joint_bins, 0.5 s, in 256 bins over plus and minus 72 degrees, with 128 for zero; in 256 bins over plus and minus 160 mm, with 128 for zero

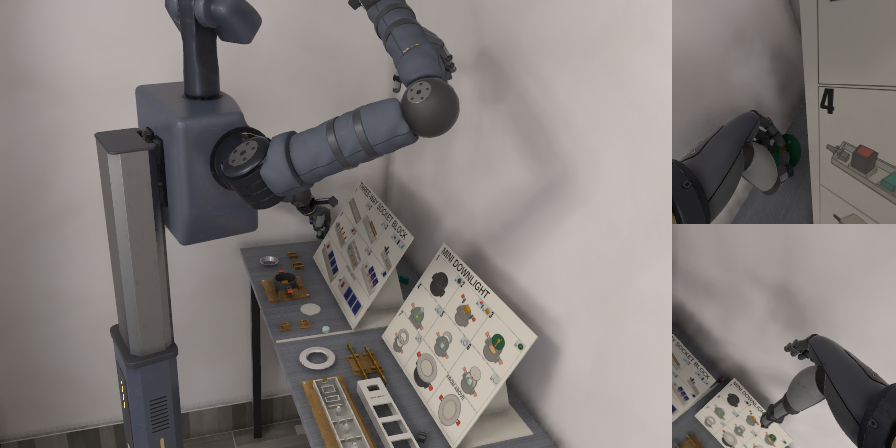R joints 126 43 -76 109 -94 97 -118, 475 -145 696, 15 1 -99, 99 6 15, 96, tips 15 -12 123, 21 106 124, 4 106 125, -13 107 122, -28 104 102. L joints 29 43 -49 64 12 -41 81, 596 434 44, 14 -6 -99, -77 -63 -7, 0, tips 18 -37 105, 18 -60 107, 7 -43 67, -10 -41 60, -21 -41 54. Torso joints 858. Base. Camera -387 -1243 1006, 47 77 -43, 86 -51 4

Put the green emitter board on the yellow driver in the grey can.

128 128 128 128 128 128 128 255 128 128 128 128 128 128 128 128 128 128 128 128 128 128 128 128 129 128 130 128 127 128 2 128 128 128 128 128 128 128 128 129 128 128 129 128 128 128 128 128 128 128
